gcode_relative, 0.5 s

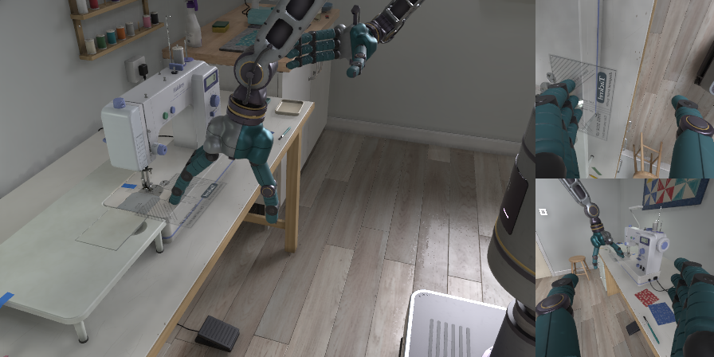R 710 -369 1010, 41 90 -12, 91 -41 2, 202, tips 0 -119 232, 37 116 235, 0 116 235, -37 116 235. L 809 168 823, 23 4 -97, -96 -15 -23, 202, tips 0 120 232, 37 -116 235, 0 -116 235, -37 -115 236. Camera 408 1013 1472, 28 -80 -53, -95 -33 0

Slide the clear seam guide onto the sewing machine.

T1 G91 G1 X0.0 Y0.1 Z0.0
T2 G91 G1 X2.6 Y1.1 Z-0.3 A0.0 B0.1 C-0.8 S201.7
T2 M100 (index) 0.0 -0.9 -0.9
T2 M100 (middle) 0.0 -2.1 -0.6
T2 M100 (ring) 0.0 -1.3 -0.9
